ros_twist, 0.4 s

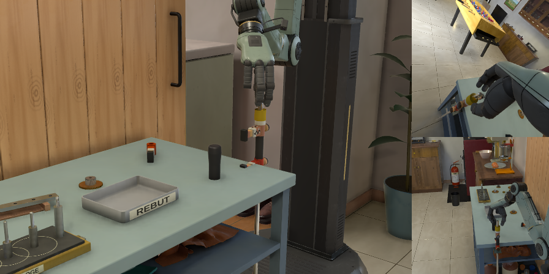R 509 191 174, -1 0 -100, 71 71 -1, 45, tips 19 24 148, 30 88 150, 8 88 150, -13 48 79. Camera 1701 1033 482, -73 -63 -28, -65 76 1

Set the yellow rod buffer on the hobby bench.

twist: {linear: {x: -0.001, y: -0.001, z: -0.026}, angular: {x: 0.00, y: 0.00, z: 0.00}}
gripper: {position: 0.045}
thumb: {thumb_x: 0.000, thumb_y: 0.000, thumb_z: 0.000}
index: {index_x: 0.000, index_y: 0.000, index_z: 0.000}
middle: {middle_x: 0.000, middle_y: 0.000, middle_z: 0.000}
ring: {ring_x: 0.000, ring_y: 0.000, ring_z: 0.000}
